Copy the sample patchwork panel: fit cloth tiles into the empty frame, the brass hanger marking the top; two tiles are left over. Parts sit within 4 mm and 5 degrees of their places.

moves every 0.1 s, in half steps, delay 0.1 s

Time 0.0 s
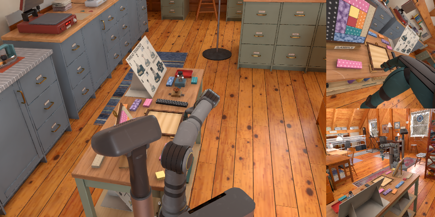C533 R520696522500600500450500586081t513490603i518589604m503590605e503659431

hold
R499496501
R499488501e500488500
R500476500e500476500
R501462501e500460500
R501450501e500452500
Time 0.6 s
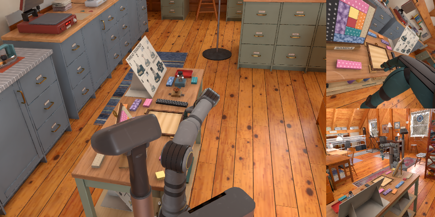C533 R520694522500600500450500586081t513490603i518589604m503590605e502656431

R500438503e501448501
R499436501e501448501
R499440501e501448501
R500446500e500448500
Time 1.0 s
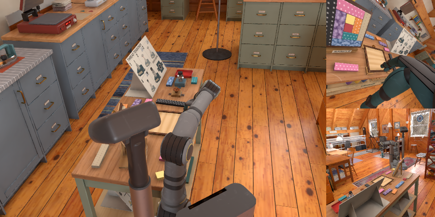C533 R520685522500600500450500586081t513490603i518589604m503590605e503649431

R500450500e500448500
R500450500e500448500
R499448501e500448500
R500448503e500448500
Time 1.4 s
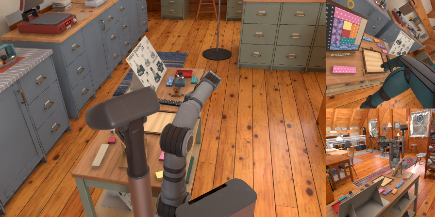C533 R520676522500600500450500586081t513490603i518589604m503590605e503640431

R500448503e500448500
R501448501e500448500
R500448500e500448500
R500448500e500448500
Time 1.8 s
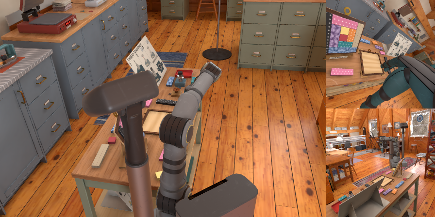C533 R520667522500600500450500586081t513490603i518589604m503590605e503631431

R499450501e500448500
R499448501e500448500
R500448503e500448500
R500450503e500448500
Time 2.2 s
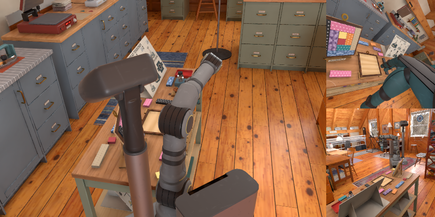C533 R520658522500600500450500586081t513490603i518589604m503590605e503623431

R501454501e500448500
R500462500e499448499
R500474500e499462499
hold
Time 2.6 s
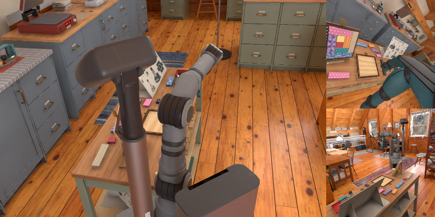C533 R520650522500600500450500587081t513490603i518589604m503590605e503612431

hold
hold
hold
B499497504
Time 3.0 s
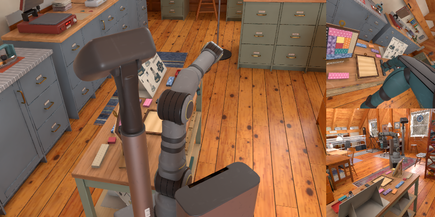C533 R520649522500600500450500586081t513490603i518589604m503590605e503611431

B496490513
B492481525
B489472536
B486463546
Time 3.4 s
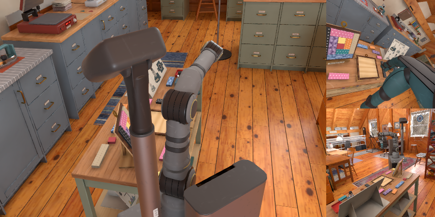C533 R520649523500600500445500584081t513490603i518589604m503590605e506611432

B484456556
B482450564
B480445570
B479440575
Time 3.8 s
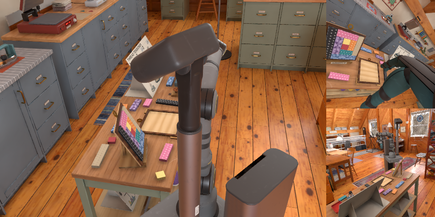C533 R521649529500600500430500572081t513490603i518589604m503590605e526611437

B478437579
B478436581
B478436582
B479438580
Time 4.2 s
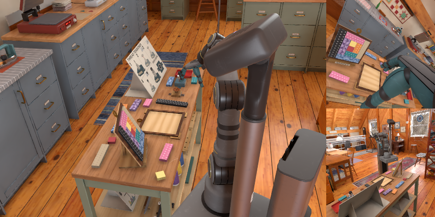C533 R521649535500600500417500556081t513490603i518589604m503590605e542611444

R497500503 B479440576
B480444571
B482449565
B484456557
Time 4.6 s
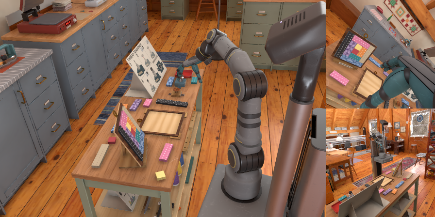C533 R519649541500600500407500536081t513490603i518589604m503590605e560611457

B486463547
B489471537
B492480526
B495489515
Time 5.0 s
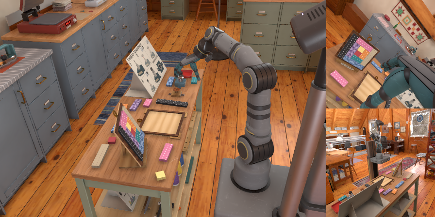C533 R517649545500600500403500524081t513490603i518589604m503590605e570611468

B498495505
B501493500
B502485500
B503476500
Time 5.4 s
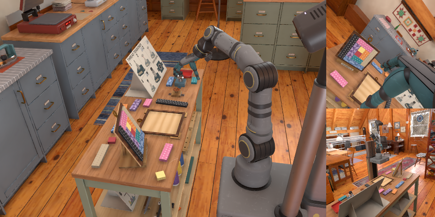C533 R517648546500600500402500522081t513490603i518589604m503590605e571611471

B504468500
B505460500
B506453500
B506447500
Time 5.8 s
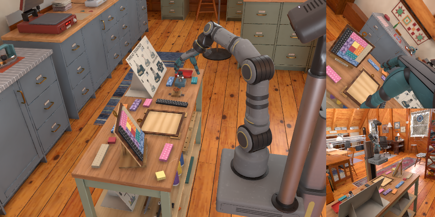C533 R518649561500600500402500522081t513490603i518589604m503590605e573611484

B507441500
B508436500
B508432501
B508430501
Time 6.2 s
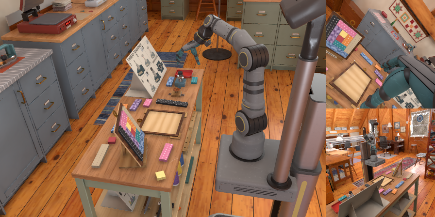C533 R521649587500600500402500522081t513490603i518589604m503590605e575611508

B509428500
B509428500
B509428501
B508430501
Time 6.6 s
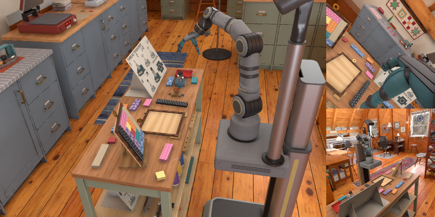C533 R524649617500600500402500522081t513490603i518589604m503590605e578611539

B508432500
B508436500
B507441500
B506447501
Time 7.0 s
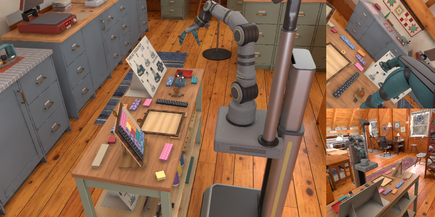C533 R527649646500600500402500522081t513490603i518589604m503590605e581611567

B506453501
B505460500
B504468500
B503476500
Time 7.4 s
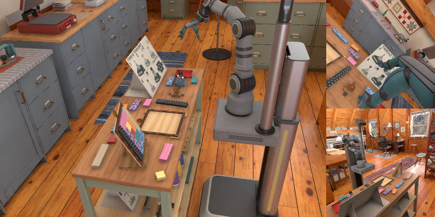C533 R528649665500600500402500522081t513490603i518589604m503590605e583611588

B502484500
hold
hold
hold
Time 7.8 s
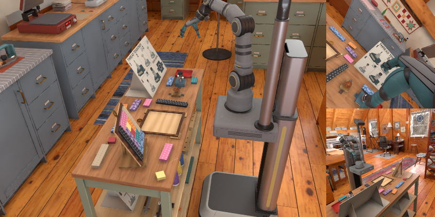C533 R529649670500600500402500522081t513490603i518589604m503590605e584611595

hold
hold
hold
hold
R493516495500492500500t500505501i500495501m500495500
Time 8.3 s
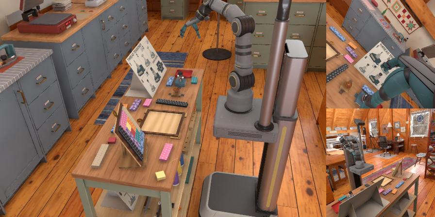C533 R529649670500600500402500522081t513490603i518589604m503590605e584611595

R488536492500484500500t500510501i500490501m500489500
R476560486500472500500t500506502i500496501m500496500
R471578483500462500500t500518502i500489502m500494500
R467592479500456500500t500503500i500497500
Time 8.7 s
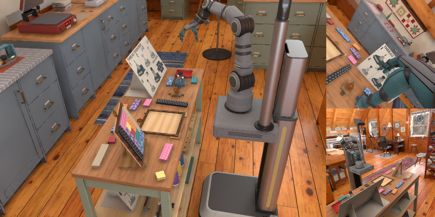C533 R527655668500600500401500511073t513497605i518582606m503582605e583611596

R465598477500454500500t500500499i500498499m500495500
R464600476500454500500t500496498i500502498
R466600475500452500500t500506500i500497500m500496500
R467600476500452500500t501523499i500486500m500491499
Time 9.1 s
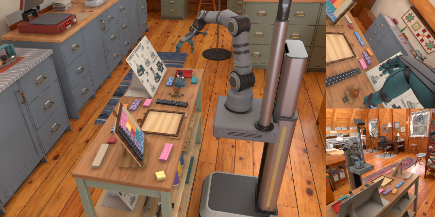C533 R521672664500600500401500484064t513501605i518578605m503578605e580612601

R465598477500452500500t500499500i500501500m500501500
R464598476500452500500i500504499m500503500
R464600476500454500500
R464600476500454500500t500494499i500503500
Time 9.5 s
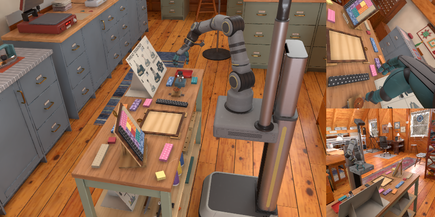C533 R515689660500600500410500457059t513505605i518576605m503577605e575616609

R465600477500454500500
R465598477500452500500
R467598476500452500500
R466598475500452500500
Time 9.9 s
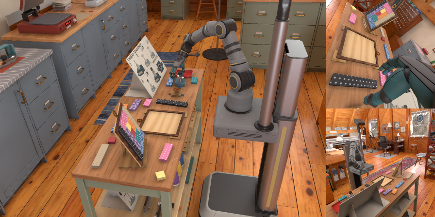C533 R509706656500600500425500434064t513501604i518578605m503577605e569622619

R466600475500452500500
R466600475500454500500
R467598476500454500500
R470590479501458501500
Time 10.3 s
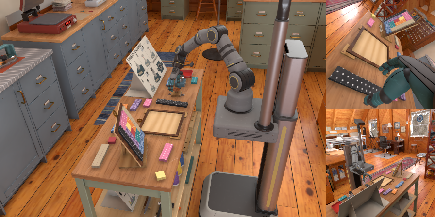C533 R504723652500600500447500415064t513501604i518578605m503577605e560632627

R474580483501462501500
R479562486501470501500
R485546490500478500500
R490526493
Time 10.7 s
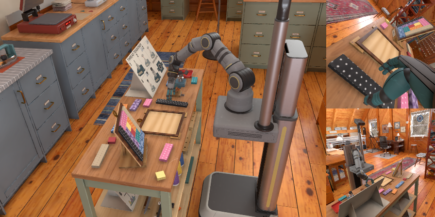C533 R499736649500600500466500406064t513501604i518578605m503577605e553643632

R496512496500494500500
hold
hold
hold
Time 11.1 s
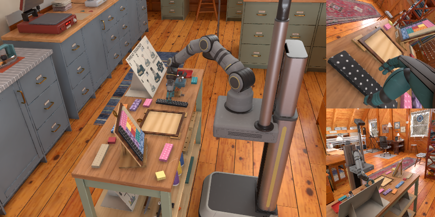C533 R498739648500600500470500405064t513501604i518578605m503577605e551646633

R503512500t500506500i500496500m500495500
R503526500
R503534500t500506500i500496500m500495500
R501530501t500505500i500496500m500495500
R501522501t500505500i500496500m500495500
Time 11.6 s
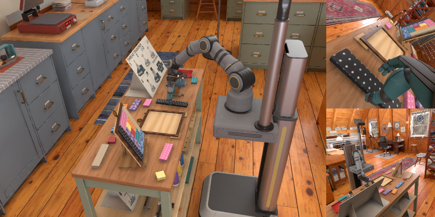C533 R499742648500600500470500405054t513506604i518574605m503573605e550648634

R500512500t500505500i500496500m500495500
Rt500505500i500495500m500495500
Rt500504500i500495500m500495500
Rt500504500i500495500m500495500
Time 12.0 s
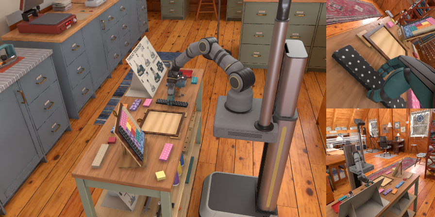C533 R499745648500600500470500405044t513512604i518569605m504567605e550649634

Rt500504500i500495500m500495500
Rt500499500i500495500m499500500
Ri500495500
Rt500502500i500499500m500499500
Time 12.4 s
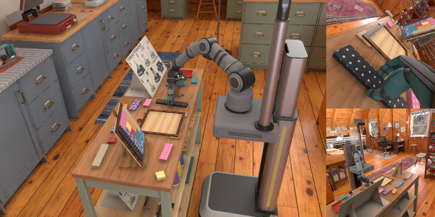C533 R499745648500600500470500405038t513513605i518563606m503564605e550649634

Rt500509499i500497499m501496499
Rt501515498i500494499m501495499
Rt501515497i500492498
Rt501515497i500491498m500494498
hold
R500490500
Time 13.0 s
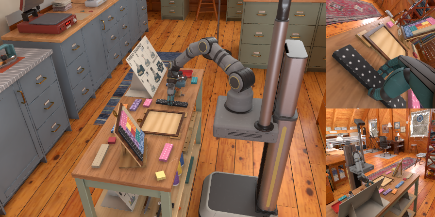C533 R499745648500600500470500405035t513515604i518562605m504563605e550649634

R500472500m500494499
R499448493
R495424480
R488420451499498501500
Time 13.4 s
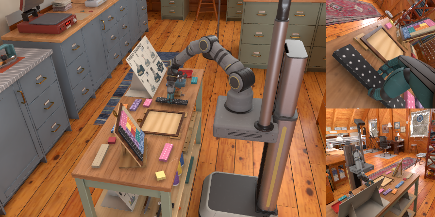C533 R499740648500600500470500405035t513515604i518562605m503562605e551647633

R478436420497496500500
R470460391496494501500
R465482377
R465492371496496501500
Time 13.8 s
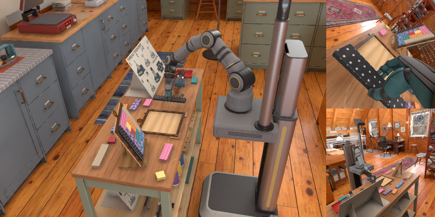C533 R495730634499600499472499404035t513515604i518562605m503562605e552638627

R465498371494496500500
R464498370
R465500371496496501500
R465502371496496501500
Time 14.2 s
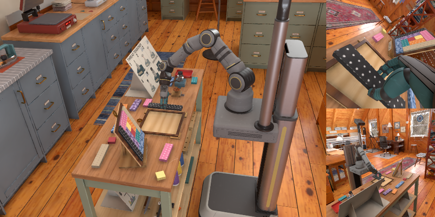C533 R489729612499600496474496404035t513515604i518562605m503562605e550634621

R465506371496496501500
R468516380496496501500
R470528394496496501500
R478536417
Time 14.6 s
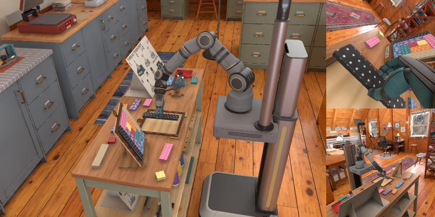C533 R483731591499600494476494403035t513515604i518562605m503562605e546634615

R484536441
R490528463
R495516483499500501500
hold
